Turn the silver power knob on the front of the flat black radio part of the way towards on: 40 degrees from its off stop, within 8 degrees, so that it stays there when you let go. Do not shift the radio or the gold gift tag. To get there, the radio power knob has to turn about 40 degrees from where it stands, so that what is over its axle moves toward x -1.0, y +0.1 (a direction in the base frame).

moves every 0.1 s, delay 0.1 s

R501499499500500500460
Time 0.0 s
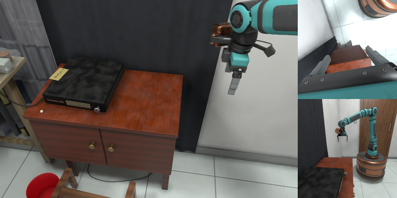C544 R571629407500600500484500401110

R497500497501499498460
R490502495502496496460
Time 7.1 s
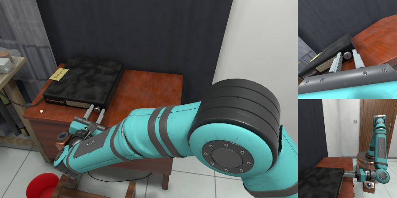C544 R453661407521500598592534480044

hold
R501498498
R499498490
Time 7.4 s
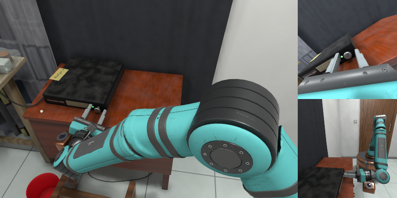C544 R453661407521500598592534480046

R496498479
R493495464
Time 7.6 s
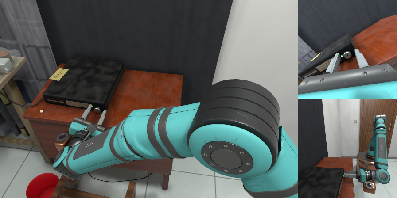C544 R453661405521500598592534480046

R491492452
R491488447
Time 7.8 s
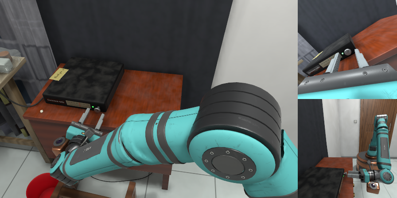C544 R451661399521500598592534481046

R491487448
R493487457
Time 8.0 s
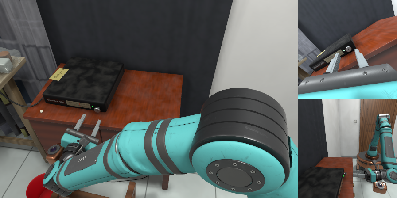C544 R450659390521500598592534481046

R494489468
R497493481
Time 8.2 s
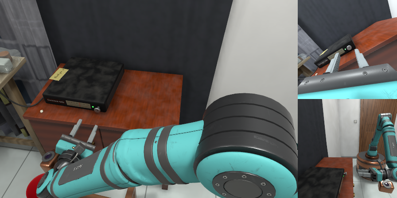C544 R448657383521500598592534481046

R499496491
hold
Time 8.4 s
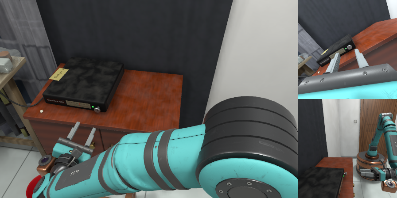C544 R448656380521500598592534481046

hold
hold
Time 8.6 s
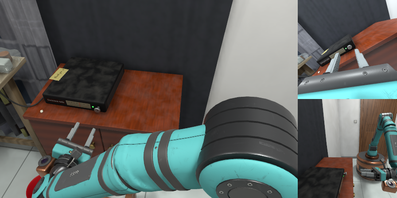C544 R448656380521500598592534481046

hold
hold
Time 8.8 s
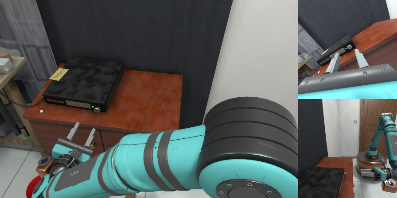C544 R448656380521500598592534481046

hold
hold
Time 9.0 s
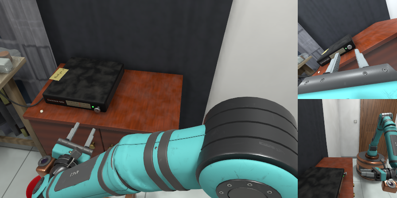C544 R448656380521500598592534481046

hold
hold
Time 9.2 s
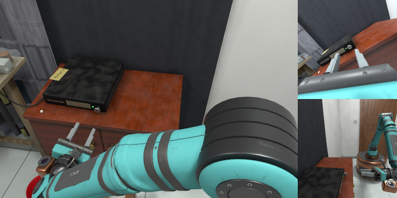C544 R448656380521500598592534481046

done
